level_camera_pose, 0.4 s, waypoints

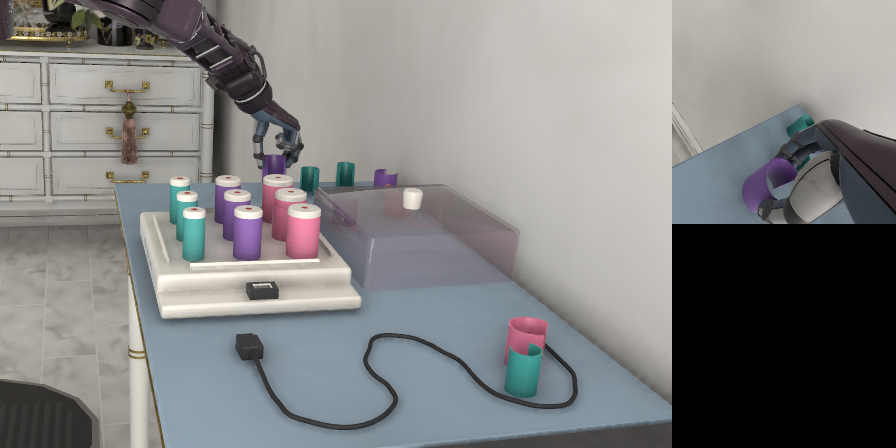R -82 360 1494, 0 100 0, 83 0 55, 35, tips 13 14 104, 20 61 105, 5 61 105, -8 34 53, -17 33 48. Base. Camera 418, 2 30 95, 100 -7 0
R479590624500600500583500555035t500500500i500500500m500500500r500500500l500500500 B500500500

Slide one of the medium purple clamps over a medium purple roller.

R476581602500600500593500536020t501518496i499490498m500490497r500500497l500500498
